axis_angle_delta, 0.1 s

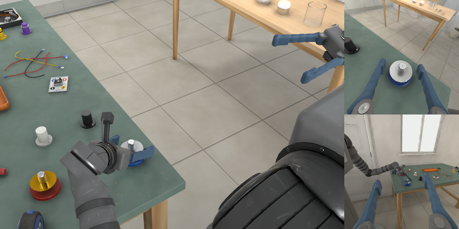R 353 -243 294, 34 94 -7, 93 -32 18, 124. L 557 107 37, 40 -72 -57, -87 -48 0, 95. Camera -47 457 757, 58 -48 -66, -62 -78 1

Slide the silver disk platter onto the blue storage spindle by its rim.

left position: -0.5 1.0 2.6
